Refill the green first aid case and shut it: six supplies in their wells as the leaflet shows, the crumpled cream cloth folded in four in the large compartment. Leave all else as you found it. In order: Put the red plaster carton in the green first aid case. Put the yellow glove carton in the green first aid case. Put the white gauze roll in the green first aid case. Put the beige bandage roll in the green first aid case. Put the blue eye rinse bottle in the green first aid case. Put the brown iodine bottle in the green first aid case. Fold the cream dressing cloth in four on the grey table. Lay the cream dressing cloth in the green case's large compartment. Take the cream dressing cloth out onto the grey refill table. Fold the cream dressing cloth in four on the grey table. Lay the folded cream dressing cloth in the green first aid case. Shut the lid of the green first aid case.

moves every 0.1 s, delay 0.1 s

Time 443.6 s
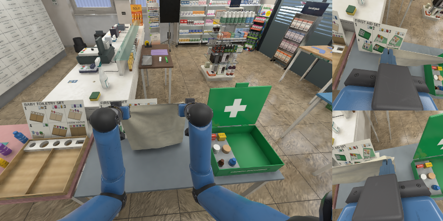C543 R519613372493558581600500508002e535649292 L447612365493557582600500508002e447649285

R505537461494501499500 L502536461493499500500
R504541464493501500500 L502540464491499500500
R503545467492500500500 L502544466489500499500
R504547469490500499500 L502546469488500499500
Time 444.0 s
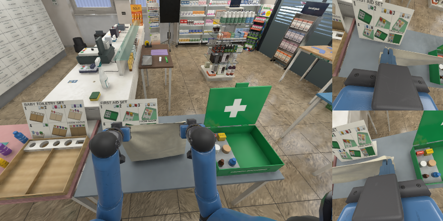C543 R521629355493565576600500508002e540658273 L448628349493566575600500509002e446657266

R504548470489501499500 L502548471488500499500
R503548471489501499500 L501548471487500499500
R503549472489500499500 L501548472486500500500
R503549472489500499500 L502548473486500500500
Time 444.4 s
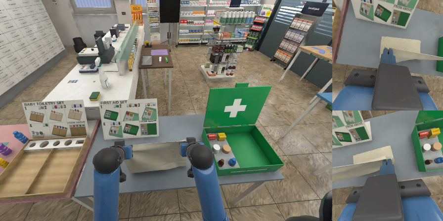C543 R522650343495576565600500508002e547661255 L449649336495578562600500508002e444661248

R503547472489500499500 L502547473487500499500
R503544474490500499500 L501544473488500499500
R503535479492501500500 L501535478490499500500
R502525484494501500500 L501525485493499500500
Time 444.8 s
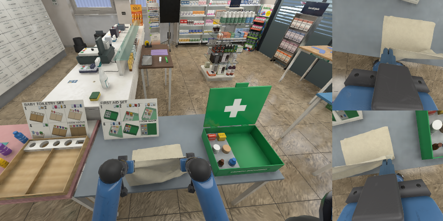C543 R523669331496585553600500509002e553661240 L450668325496588547600500508002e442662234

R501514492 L500513492496500500500
hold
R501501499 L499500500
hold
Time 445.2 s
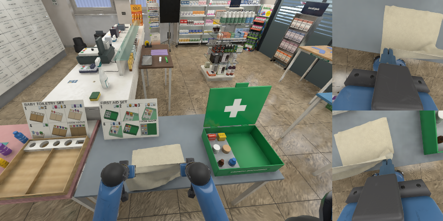C543 R523674329496587550600500508002e556661236 L451673322497591542600500508002e441661230

hold
hold
hold
hold
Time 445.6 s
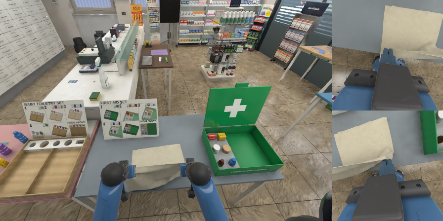C543 R523674329496587550600500508002e556661236 L451673322497591542600500508002e441661230

hold
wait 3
R502489499 L499489499501500501500
R502476498 L499477499503500501500
R501465497 L500467498504500501500
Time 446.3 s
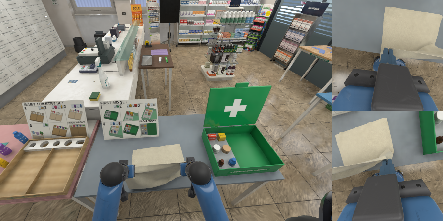C543 R523671328496587550600500508002e555661236 L450670322496590544600500508002e441661230

R501462498 L500468498503500501500
R501475499 L500481499
hold
L499499500
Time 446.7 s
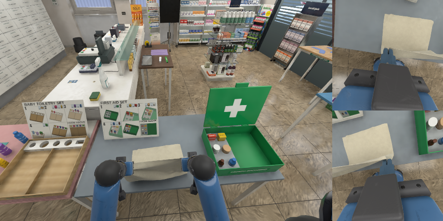C543 R523659328496587550600500508002e551662245 L451660321496588547600500508002e442662235

hold
hold
hold
hold
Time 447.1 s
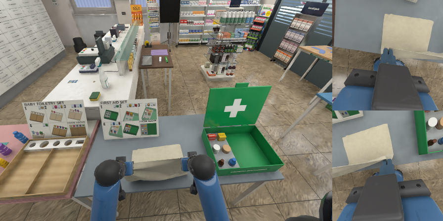C543 R523659328496587550600500508002e551662245 L451660322496588547600500508002e442662236

hold
hold
hold
hold
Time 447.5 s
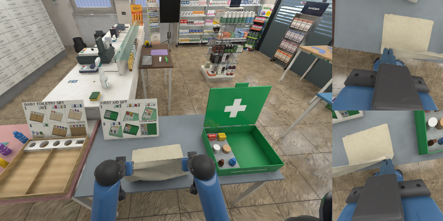C543 R523659328496587550600500508002e551662245 L451660321496588547600500508002e442662236

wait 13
B496500500
B484500500
R501499498 L499499499501499500500 B471500500
R501497494500500500500 L500497495 B467500500
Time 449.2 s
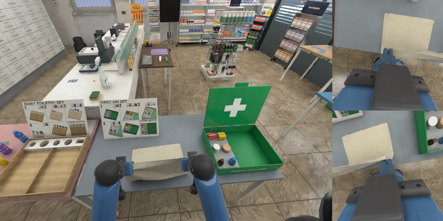C543 R523659327496587549600500508002e551661243 L451660321496589546600500508002e442661233

L500496492 B476500500
hold
hold
hold
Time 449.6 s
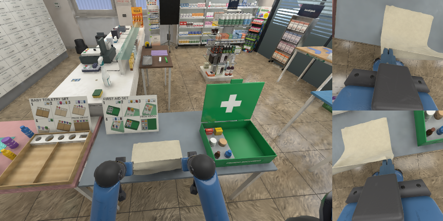C542 R523658330496586550600500509002e551662251 L451659323496587549600500509002e441662240

R500504507 L499504507499500500500 B500500500
R500508497499500500500 L500507497499500500500
R501515491498500500500 L500513491498500500500
R502522493496501500500 L500520493497500500500
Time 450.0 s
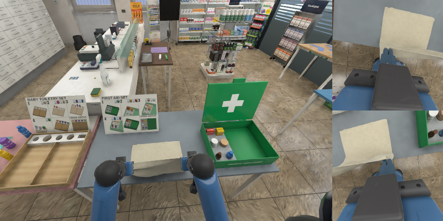C543 R523661327496588548600500509002e551661243 L451662321496588546600499509002e442661232

R502528500495501499500 L499525500496500500500
R501526504495500499500 L499523504496500501500
R500519503496500500500 L499517503497500501500
R501509499 L499508500
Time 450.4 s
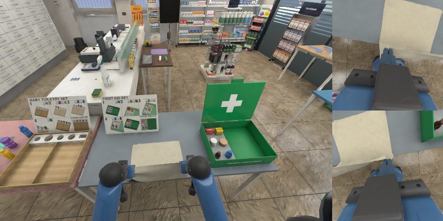C543 R523671328497591542600500509002e553661242 L451671321497591542600500509002e441661230

hold
R501499497 L499499497500500500500
hold
hold
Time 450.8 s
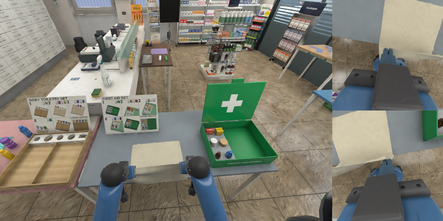C543 R523673328496591541600500509002e553661242 L451673321497591541600500508002e441661230

R501501501
hold
hold
hold
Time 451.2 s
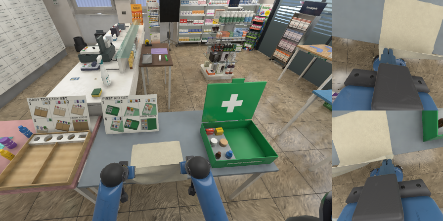C543 R523673327496591541600500509002e553661241 L451673321497591541600499508002e441661229

hold
hold
hold
R501501502 L499500502
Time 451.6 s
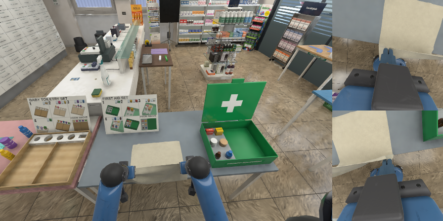C543 R523673328496591541600500509002e553661241 L451673321497591541600499508002e441661230

R500506511499500500500 L499505511498500501500
R499512522497500499500 L498512522496499501500
R498518534495500499500 L497518532495499500500
R497523541494500500500 L496522540494499500500
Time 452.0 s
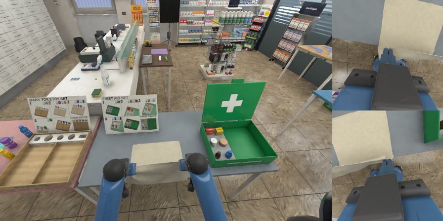C543 R523676333497592539600500509002e551662246 L450676326496592539600500509002e442662236

R498525544494500500500 L495524543494499500500
R498525544495500499500 L495524542494499500500
R498525543496500499500 L496524541495499500500
R498525542497500500500 L496525540497500500500
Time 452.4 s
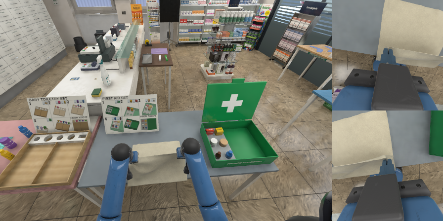C543 R521687350497595530600500510002e545660262 L449687343497595530599500510002e444661252

R498527541498500500500 L496526541498500501500
R498529541499500500500 L496527541498499501500
R498530542 L496529541
R498530541500500500500 L496529541
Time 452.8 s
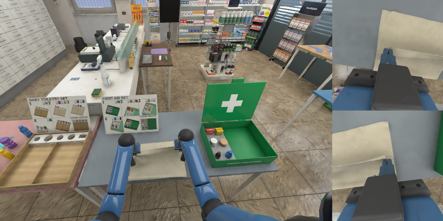C543 R519699369497597526599500510002e542656278 L447698361497597525599500511002e444657268

R498529538 L496528539
R498526534 L496525534
R499522526 L497521526
R500518518 L497517519
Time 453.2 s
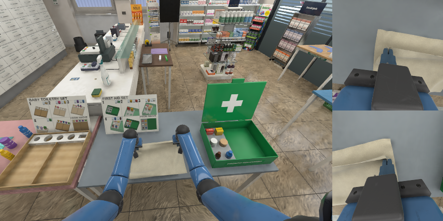C543 R518711386497597525599500511002e539649293 L446711378497597525599500511002e444650283

R500516512 L498514513
R500514509 L498512510
R501508505 L498507506
R501503502 L499502502
